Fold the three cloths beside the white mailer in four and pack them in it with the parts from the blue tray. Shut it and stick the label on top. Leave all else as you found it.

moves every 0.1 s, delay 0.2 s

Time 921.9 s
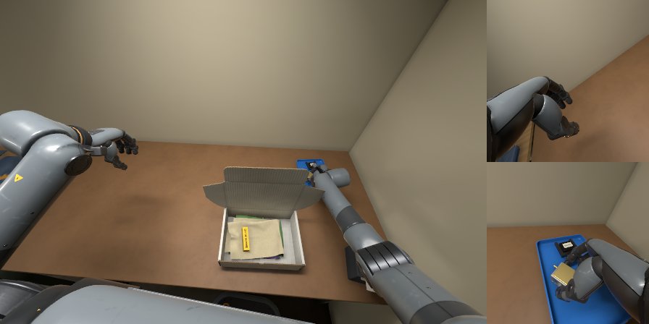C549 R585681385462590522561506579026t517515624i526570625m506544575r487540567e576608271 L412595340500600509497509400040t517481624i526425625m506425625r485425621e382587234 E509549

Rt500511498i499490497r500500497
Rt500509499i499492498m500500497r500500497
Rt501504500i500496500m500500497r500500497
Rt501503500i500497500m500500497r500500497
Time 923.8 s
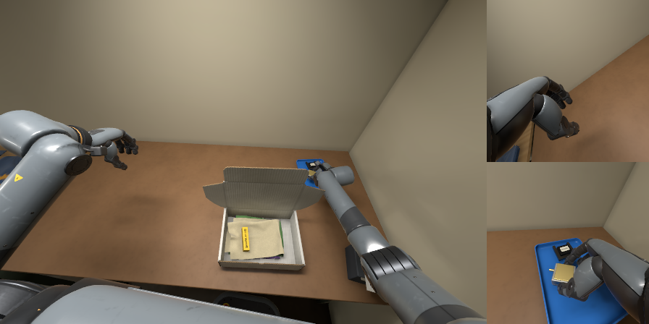C549 R587676385462590522561506579016t517523623i525566624m506544566r487541559e579609268 L412595340500600509497509400040t517481624i526425625m506425625r485425621e382587234 E509549

Rt501508499i499492498
Rt501509498i499491497m500500498
R500498500500499500500
R503493497500496500500t502511498i499489497
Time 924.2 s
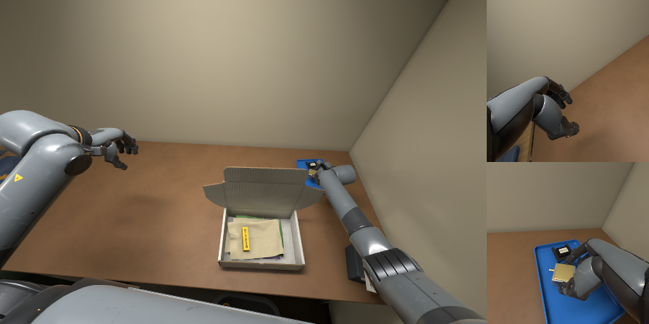C549 R587675384462590522561506579015t516524623i525565624m506545565r486542557e579609268 L412595340500600509497509400040t517481624i526425625m506425625r485425621e382587234 E509549

R507488492499493500500e519497491
R512482487498489499500
R515477484498485498500
R514476482498483498500
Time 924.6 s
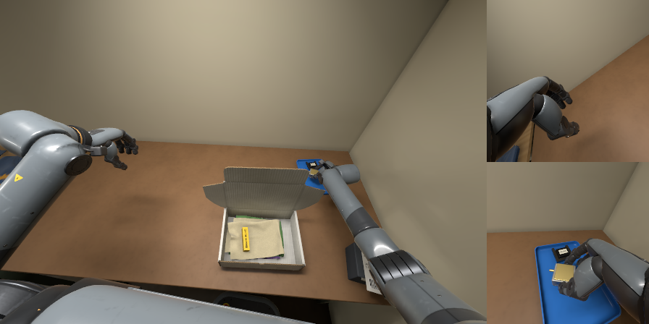C549 R589672382461590518555507583014t516524623i525564624m506545563r486542557e586608264 L412595340500600509497509400040t517481624i526425625m506425625r485425621e383587234 E509549

R511478480498483499500
R509481481498483499500
R507484481497483498500
R505487480497483496500
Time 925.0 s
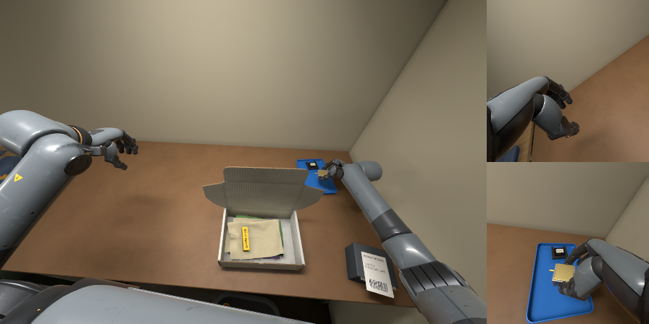C549 R594662374460592507534508594014t516524623i525564624m506545563r486542557e597603259 L412595340500600509497509400040t517481624i526425625m506425625r485425621e382587234 E509549

R503489480498483494500
R502490479499484494500
R502491479499484494500
R501492478498484494500
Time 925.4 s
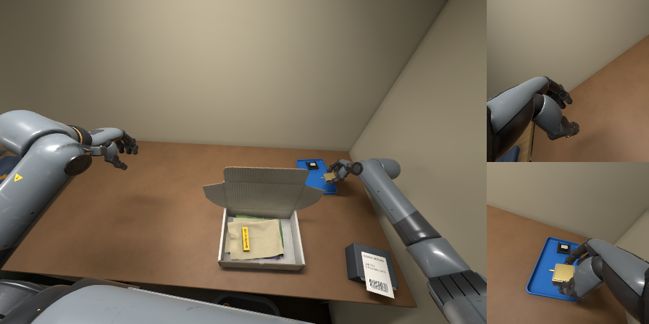C549 R596657365467594495511509599014t516524623i525564624m506545563r486542557e604600254 L412595340500600509497509400040t517481624i526425625m506425625r485425621e382587234 E509549

R500493478498484494500
R500495477498485494500
R500495476499485494500
R498497473500484495500
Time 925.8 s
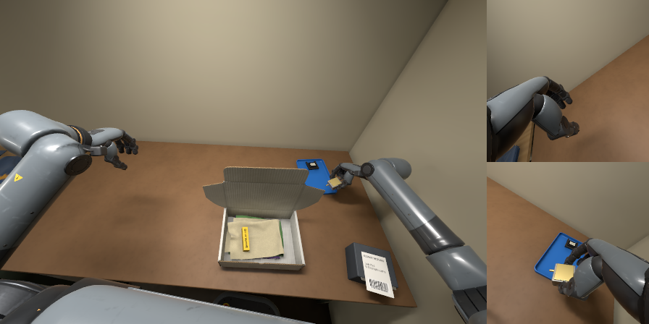C549 R597654355478597487488511599014t516524623i525564624m506545563r486542557e609596248 L412595340500600509497509400040t517481624i526425625m506425625r485425621e382587234 E509549

R497498471501484496500
R495500467503484496500t504511498
R493500465504484496500
R491500463504485497500
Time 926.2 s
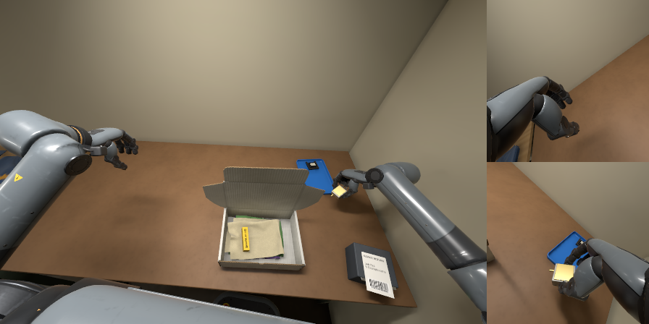C549 R596653343489598484467512593014t516524623i525564624m506545563r486542557e614594238 L412595340500600509497509400040t517481624i526425625m506425625r485425621e382587234 E509549

R489499463504485497500
R487500463504484497500
R485500465504485497500
R482500467502489498500
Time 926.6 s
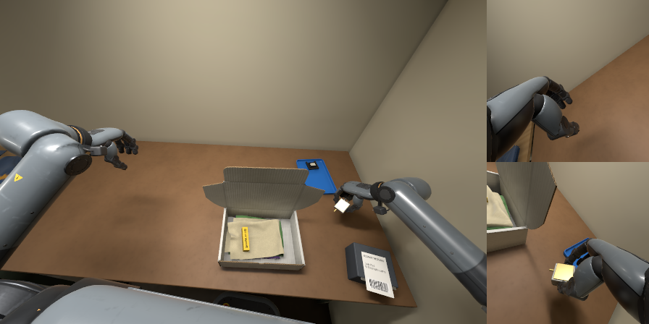C549 R592653325499600490444507582014t518524623i525564624m506545563r486542557e617589224 L412595340500600509497509400040t517481624i526425625m506425625r485425621e382587234 E509549

R478500468500494499500
R472501469499496500500
R468501472499496501500
R466501480t501511498
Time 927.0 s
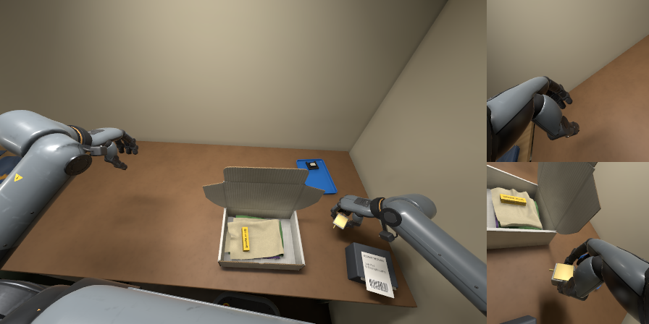C549 R582653311502600492434507575014t518524623i525564624m506545563r486542557e618586213 L412595340500600509497509400040t517481624i526425625m506425625r485425621e382587234 E509549

R465502489499499501500
R463501496499501502500
R462500499499504502500
R460500500498506502500
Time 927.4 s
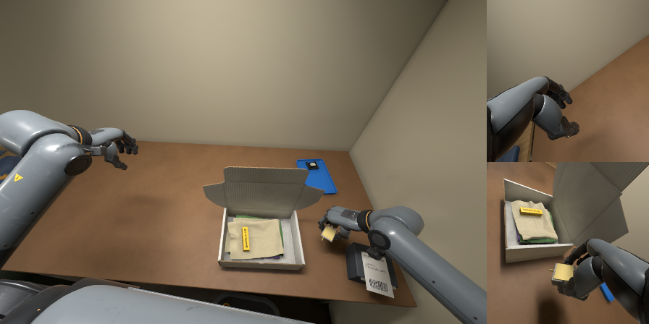C549 R569654305501600492433507574014t517524623i525564624m506545563r486542557e615589211 L412595340500600509497509400040t517481624i526425625m506425625r485425621e382587235 E509549

R459501500498506502500
R459501500499506502500
R460501501499507503500
R462501501498509504500
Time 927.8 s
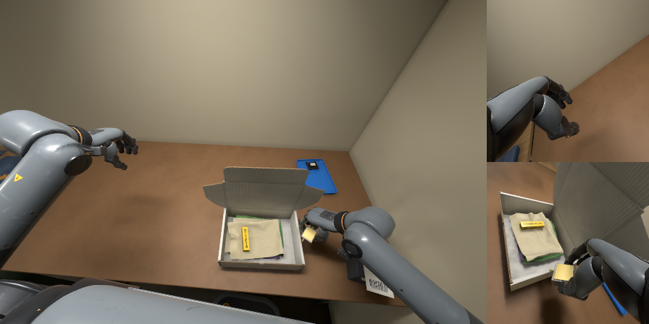C549 R550654305497599489440507580014t517524623i525564624m506545563r486542557e607600213 L412595340500600509497509400040t517481624i526425625m506425625r485425621e382587234 E509549

R464503502497511505500
R465505503497512506500
R466507504497514507500
R469509504497515508500
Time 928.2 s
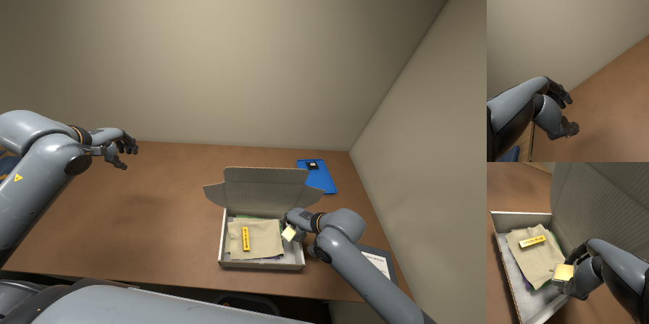C549 R535655306490599487451507587014t517524623i525564624m506545563r486542557e596610215 L412595340500600509497509400040t517481624i526425625m506425625r485425621e382587234 E509549

R471512503498514508500
R476516502498511506500
R482520501498508504500
R488522500499505502500
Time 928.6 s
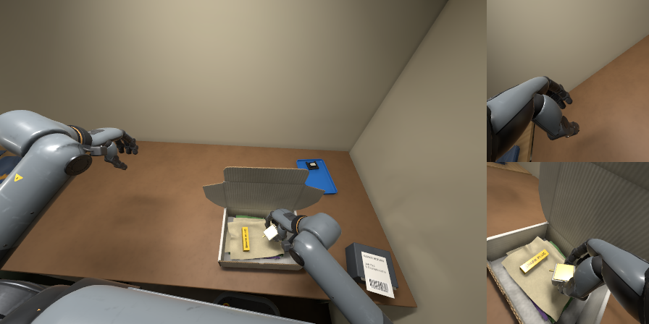C549 R521661308475596486470507595014t517524623i525564624m506545563r486542557e583617213 L412595340500600509497509400040t517481624i526425625m506425625r485425621e383587234 E509549

R493520500
R497512500
R499504500
hold
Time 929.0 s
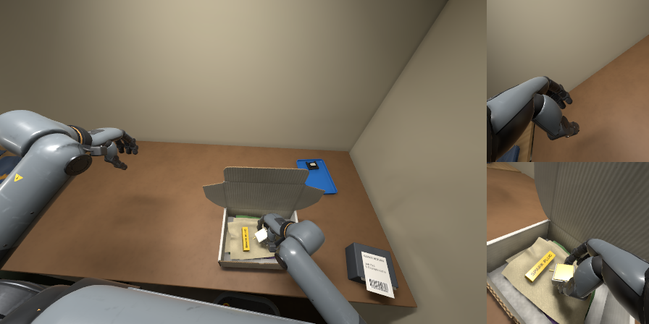C549 R517668307473595486475507596014t517524623i525564624m506545563r486542557e578619212 L412595340500600509497509400040t517481624i526425625m506425625r485425621e382587234 E509549

hold
R500500500
R500502500
R500504500
R499505500
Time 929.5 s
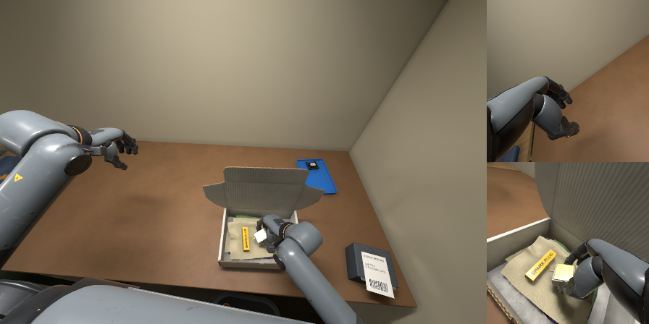C549 R517669308473595486475507596014t517524623i525564624m506545563r486542557e578619212 L412595340500600509497509400040t517481624i526425625m506425625r485425621e382587234 E509549

R499505500
R499505500
R499505500501500500500
R499505500
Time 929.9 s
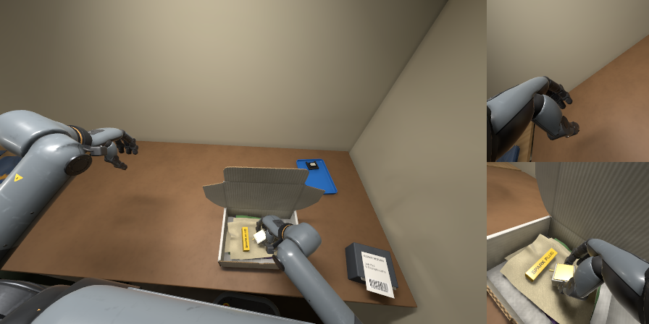C549 R516671308473595486475507596014t517524623i525564624m506545563r486542557e578619212 L412595340500600509497509400040t517481624i526425625m506425625r485425621e382587234 E509549

R500505500
R500505500
R499505500
R499506500
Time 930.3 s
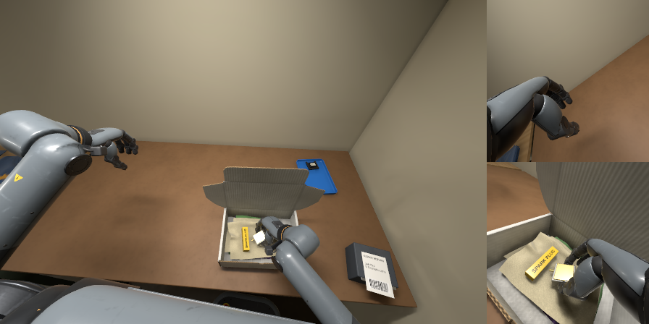C549 R516674308473595487475506596014t517524623i525564624m506545563r486542557e577619212 L412595340500600509497509400040t517481624i526425625m506425625r485425621e382587234 E509549

R499505500
R499504500
R500503500
hold
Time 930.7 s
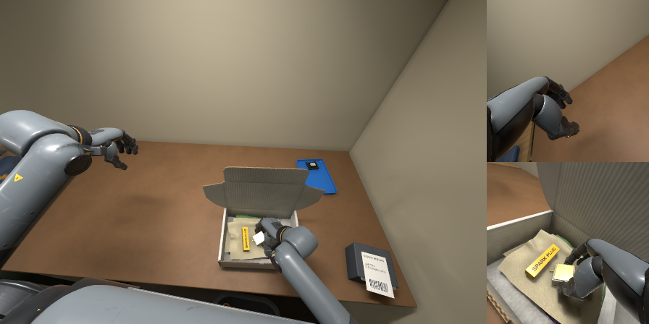C549 R516676308473595487475506596014t517524623i525564624m506545563r486542557e577619212 L412595340500600509497509400040t517481624i526425625m506425625r485425621e382587234 E509549

R500500500
hold
hold
hold
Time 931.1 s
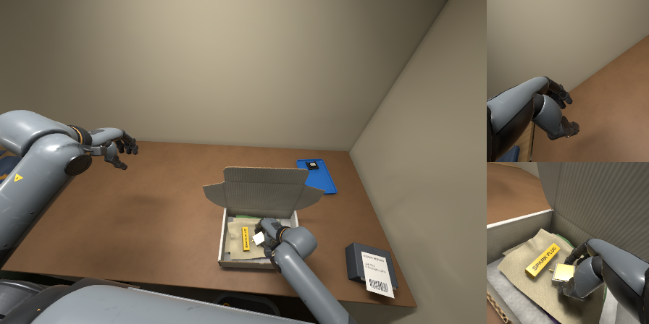C549 R515677308473595487475506597014t517524623i525564624m506545563r486542557e576619212 L412595340500600509497509400040t517481624i526425625m506425625r485425621e382587234 E509549

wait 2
Ri499491498
Rt501505499i499495499
Rt500499500i500499500
Ri500501500
Rt500499500i500502500
Rt500499500i500502500
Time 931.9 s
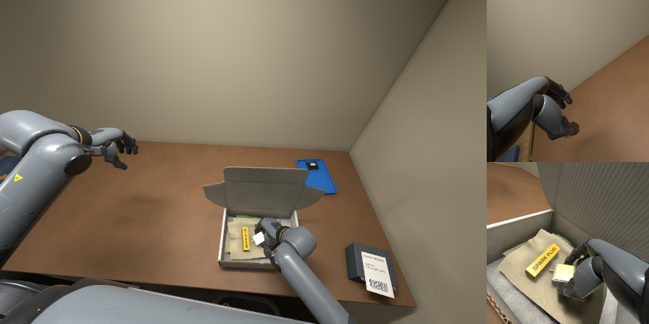C549 R515677308473595487475506597017t516522623i525566625m506545563r486542557e576619212 L412595340500600509497509400040t517481624i526425625m506425625r485425621e382587234 E509549

Rt500497500i500503500
Rt501492500i501509500m500499505r500499504
Rt501492500i501511500m500500506r500498506
Rt501496500i501507500m500500506r500498507
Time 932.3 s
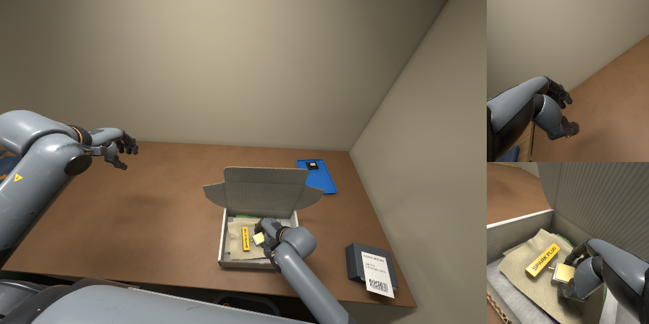C549 R515677308473595487475506597025t517517623i526573625m506544566r487542559e576619212 L412595340500600509497509400040t517481624i526425625m506425625r485425621e382587234 E509549

Ri500502500m500500506r500499505
Rt500501500m500500505r500500503
Rr500500502
Rm500500502
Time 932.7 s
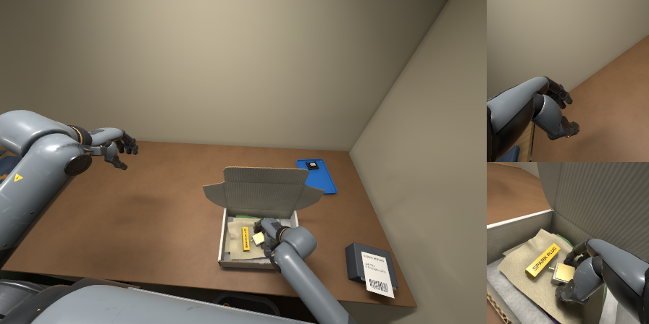C549 R515677308473595487475506597029t517515623i526577625m506544573r487540565e576619212 L412595340500600509497509400040t517481624i526425625m506425625r485425621e382587234 E509549

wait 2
R501489499
R501477499
R501469499500500499500
R504465499500498498500
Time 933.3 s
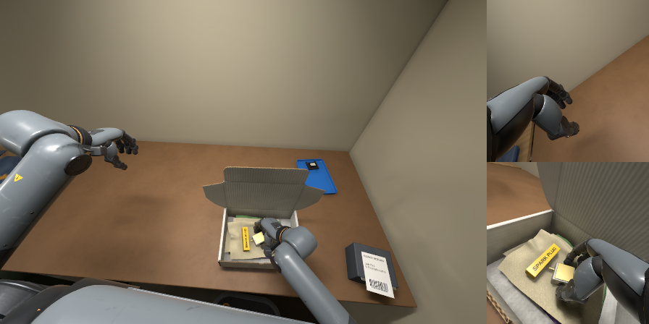C549 R516672308473595487475506597029t517515623i526577625m506544575r487540566e577619212 L412595340500600509497509400040t517481624i526425625m506425625r485425621e382587234 E509549

R515466498501493495500
R526469497502489492500
R535479496502487492500
R540488496502486493500
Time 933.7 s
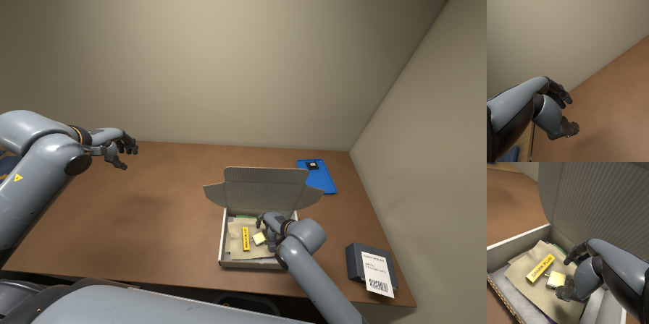C549 R522658307481597487467506594029t517515623i526577625m506544575r487540566e585616213 L412595340500600509497509400040t517481624i526425625m506425625r485425621e383587234 E509549

R543494496502486494500
R544496497502487495500
R545498498502489496500
R545499498502490496500
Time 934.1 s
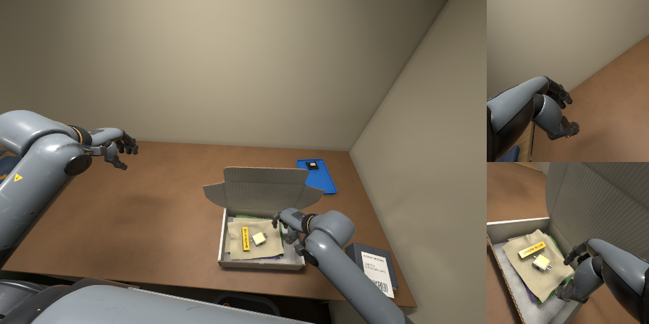C549 R540654305493599488449507586029t517515623i526577625m506544575r487540566e601606213 L412595340500600509497509400040t517481624i526425625m506425625r485425621e382587234 E509549

R546499499502491497500
R546499500502492497500
R545499500502492497500e518473496
R542499501502492497500
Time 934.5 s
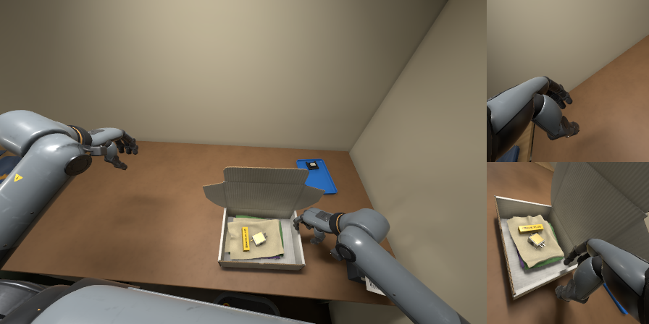C549 R560654305499600491438507578029t517515623i526577625m506544575r487540566e612593211 L412595340500600509497509400040t517481624i526425625m506425625r485425621e382587234 E509549

R540499505500495497500
R538499511499497496500
R537498521498499495500
R535498530497500495500
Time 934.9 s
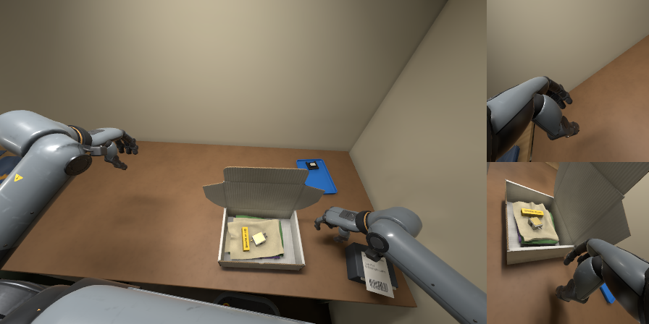C549 R578653307504600492431509572029t517515623i526577625m506544575r487540566e618584212 L412595340500600509497509400040t517481624i526425625m506425625r485425621e382588235 E509549

R531497536497500496500
R526497538497501496500
R521495538498505499500
R517492538499509502500
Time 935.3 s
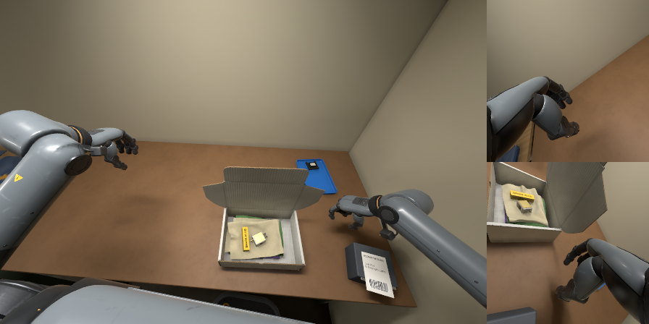C549 R592652321511599487432517572029t517515623i526577625m506544575r487540566e620585226 L412595340500600509497509400040t517481624i526425625m506425625r485425621e382587234 E509549

R515490539499511504500
R515488541499512504500
R513487542499512504500
R511487543499511504500
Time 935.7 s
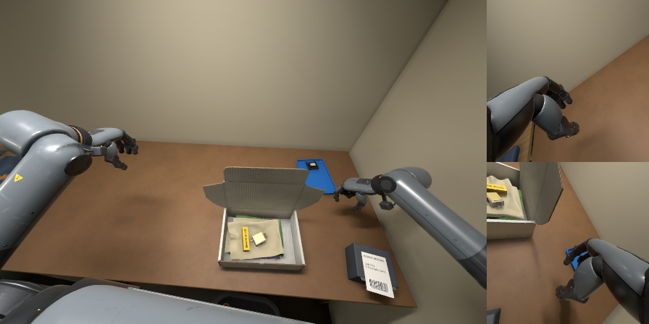C549 R599648339504599484443515581029t517515623i526577625m506544575r487540566e617588241 L412595340500600509497509400040t517481624i526425625m506425625r485425621e382588235 E509549

R508487543499511504500
R506487543500511504500
R503489542502512503500
R501490541505513502500
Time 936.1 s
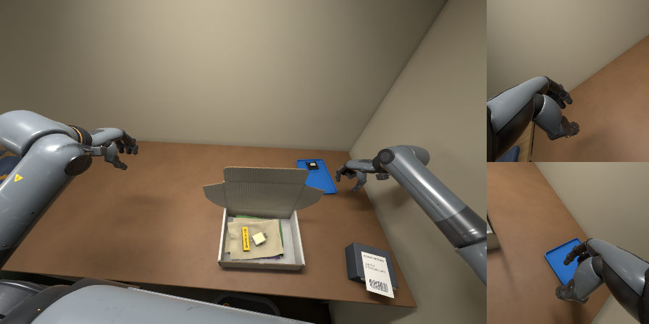C549 R602644355495598482455514588029t517515623i526577625m506544575r487540566e612588257 L412595340500600509497509400040t517481624i526425625m506425625r485425621e382587234 E509549

R499491541507514501500
R496492541508515501500
R493492541508515501500
R491493541507514500500
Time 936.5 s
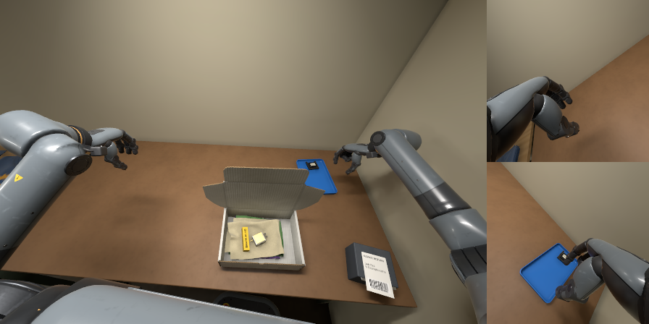C549 R602639374489599490473507596029t517515623i526577625m506544575r487540566e606588269 L412595340500600509497509400040t517481624i526425625m506425625r485425621e382587234 E509549

R489493542507514500500
R487494541508514501500
R487495533507511500500
R490497523505508500500
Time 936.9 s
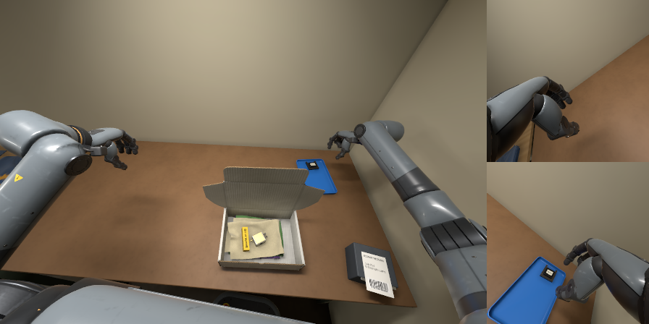C549 R597636394486599503496496600029t517515623i526577625m506544575r487540566e597586279 L412595340500600509497509400040t517481624i526425625m506425625r485425621e382587234 E509549

R495499512503505500500
hold
hold
hold
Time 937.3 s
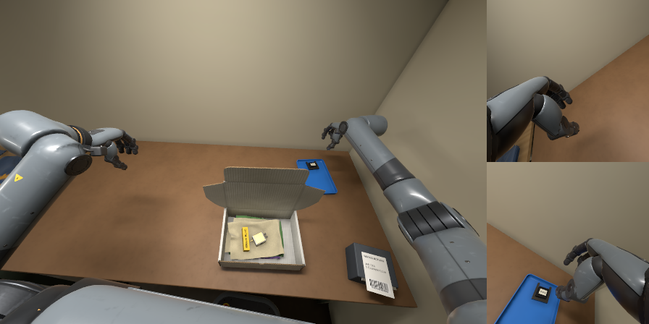C549 R594635401486599509504492600029t517515623i526577625m506544575r487540566e592586283 L412595340500600509497509400040t517481624i526425625m506425625r485425621e383587234 E509549

hold
hold
R500501500 L500502500
R500506500e501506500 L500506500e500506500
R500513500e501513500 L500513500e500514500
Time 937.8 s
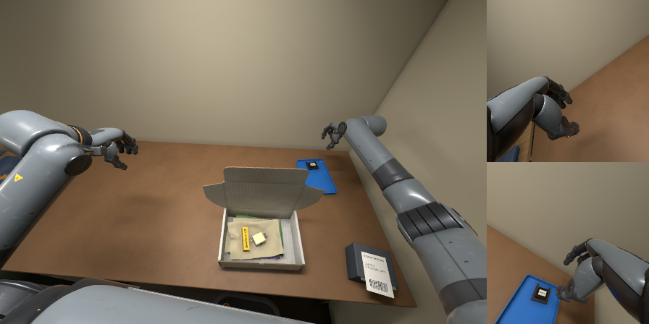C549 R594635401487599509504491600029t517515623i526577625m506544575r487540566e592586283 L412595340500600509497509400040t517481624i526425625m506425625r485425621e383588234 E509549

R500519500e501519500 L500519500e500520500
R500524500e499522500 L500524500e501522499
R500526500e498522500 L500526500e501522498
R500523500e499521500 L500523500e500521499
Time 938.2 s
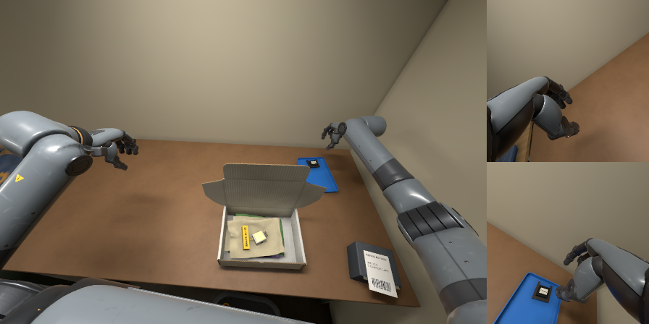C549 R594636401487599509504491600029t517515623i526577625m506544575r487540566e592587283 L412595340500600509497509400040t517481624i526425625m506425625r485425621e383589234 E509549

R500519500e500520500 L500520500e500521500
R500520499e500521500 L500519500e500521500
R500521500e500520500 L500520500e500520500
R500520500e500520500 L500520500e500520500
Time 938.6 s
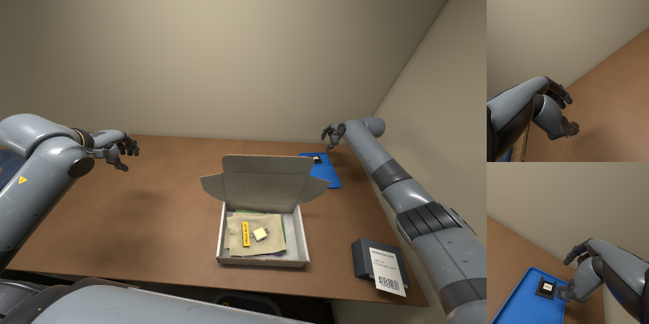C549 R594637401487599509504491600029t517515623i526577625m506544575r487540566e592587283 L412596340500600509497509400040t517481624i526425625m506425625r485425621e383589234 E509549

R500519500e501520500 L500519500e500520500
R500520500e500521500 L500519499e500520500
R500520500e500521500 L500520499e500521500
R500520500e500521500 L500521500e500521500
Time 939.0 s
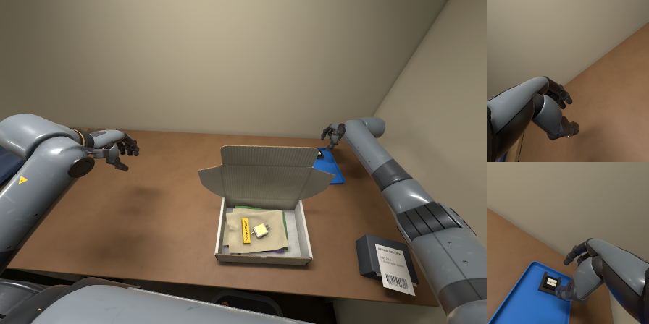C549 R594637401487599509504491600029t517515623i526577625m506544575r487540566e592586283 L412596340500600509497509400040t517481624i526425625m506425625r485425621e383588234 E509549

R500519500e501521499 L500519500e499520501
R500514500e502519499 L500514500e499519503
R500507500e502512499 L500507500e499512503
hold
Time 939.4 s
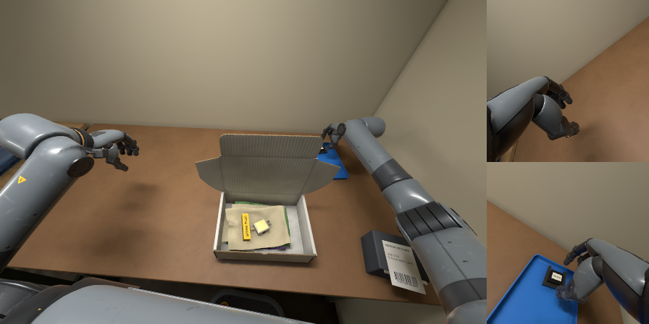C549 R594636401487599509504491600029t517515623i526577625m506544575r487540566e592586283 L412595340500600509497509400040t517481624i526425625m506425625r485425621e383588234 E509549

R500500499
R500501499
hold
hold
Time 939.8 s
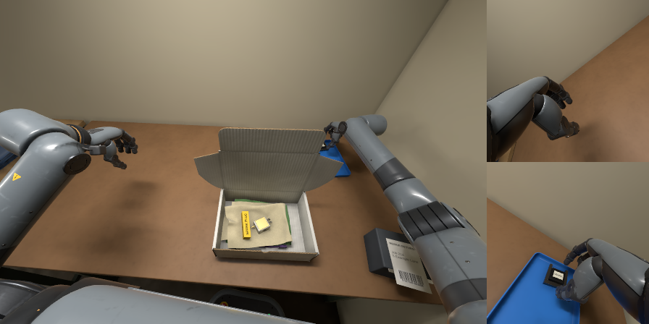C549 R594635401487599509504491600029t517515623i526577625m506544575r487540566e593586283 L412594340500600509497509400040t517481624i526425625m506425625r485425621e382587235 E509549

R499503502
R498507504
R498510505
R498510506 L500501500
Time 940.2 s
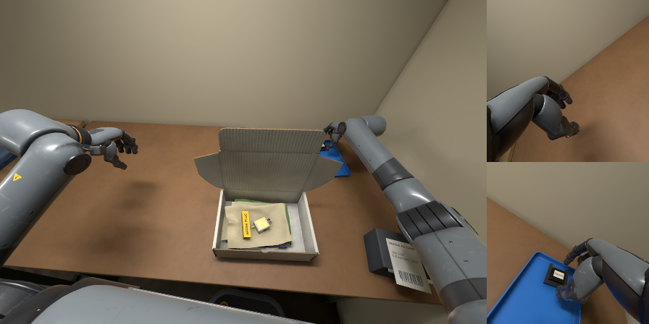C549 R593636402486599509504491600029t517515623i526577625m506544575r487540566e591586284 L412594340500600509497509400040t517481624i526425625m506425625r485425621e382587235 E509549

R498508504
hold
hold
hold
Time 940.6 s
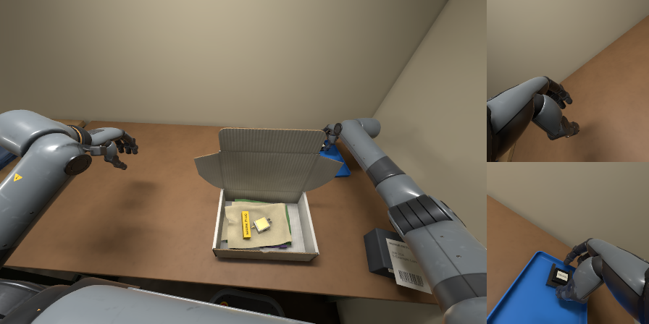C549 R593640403486599509504491600029t517515623i526577625m506544575r487540566e589585286 L412595340500600509497509400040t517481624i526425625m506425625r485425621e382587234 E509549

hold
hold
R500502500
R501504500
R500505500
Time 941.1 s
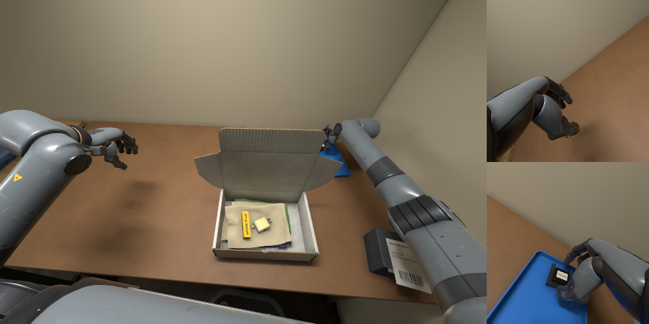C549 R593640403487599509504491600029t517515623i526577625m506544575r487540566e589585286 L412595340500600509497509400040t517481624i526425625m506425625r485425621e382587234 E509549

R500505501
R500506501
R500506500
R500506499
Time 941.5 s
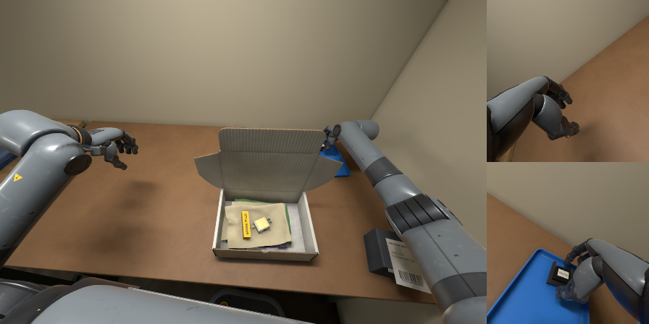C549 R593642403486599509504491600029t517515623i526577625m506544575r487540566e587585287 L412594340500600509497509400040t517481624i526425625m506425625r485425621e382587234 E509549

R501506499
R500505500
R500503501
hold
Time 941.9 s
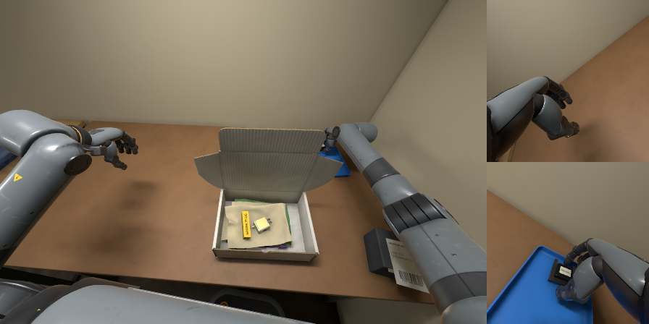C549 R593645403486599509504491600029t517515623i526577625m506544575r487540566e586585288 L412594340500600509497509400040t517481624i526425625m506425625r485425621e382587234 E509549

hold
hold
Rt500504500i500496500
Rt500505500
Ri500496500
